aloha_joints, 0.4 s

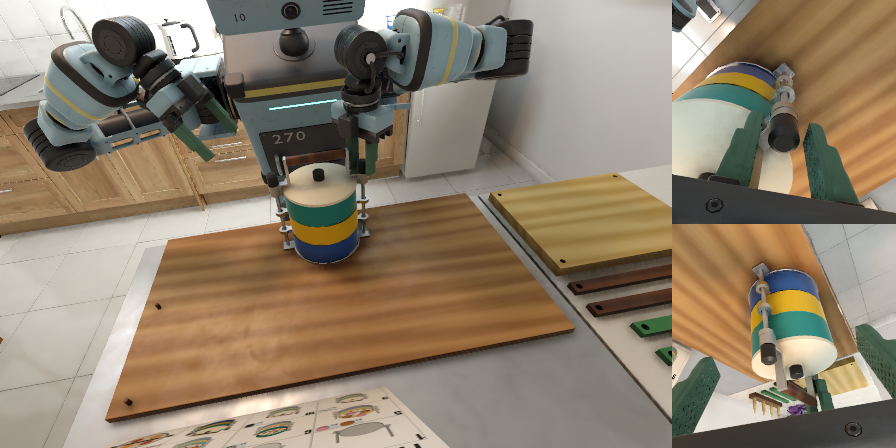R joints 115 59 -43 131 -63 92 -173, 353 -182 1139, 16 50 -85, -95 30 0, 109. L joints 138 29 -86 109 112 -97 27, 420 92 1071, 0 0 -100, 82 57 0, 34. Torso joints 393. Base. Camera 973 -30 1410, -75 8 -66, 16 98 -7
[2.413, 0.511, -1.501, 1.911, 1.948, -1.691, 0.471, 0.31, 2.007, 1.033, -0.753, 2.287, -1.094, 1.602, -3.017, 0.99, 0.393, 0.000, 0.000, 0.000]

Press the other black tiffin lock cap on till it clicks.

[2.465, 0.520, -1.480, 1.884, 2.007, -1.730, 0.453, 0.64, 2.004, 1.033, -0.754, 2.288, -1.096, 1.601, -3.017, 0.99, 0.394, 0.000, 0.000, 0.000]
